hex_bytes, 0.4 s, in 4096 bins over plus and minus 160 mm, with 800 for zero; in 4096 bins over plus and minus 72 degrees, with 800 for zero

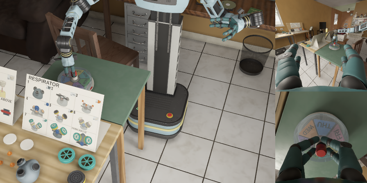R -386 1353 1478, 0 100 0, -25 0 97, 2, tips 19 -11 127, 19 7 126, -19 21 130, -19 -21 131. L 405 1054 1475, -94 7 -33, -33 2 94, 112, tips 19 66 131, 19 -66 131, -19 -66 131, -19 66 131. Base. Camera 1451, 0 71 70, 100 0 0

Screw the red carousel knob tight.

7BA7667FF8017FC371A948007468268008E482F8008FF8418006FE842800800800800800800000800800800800800800800800800800800800800800800
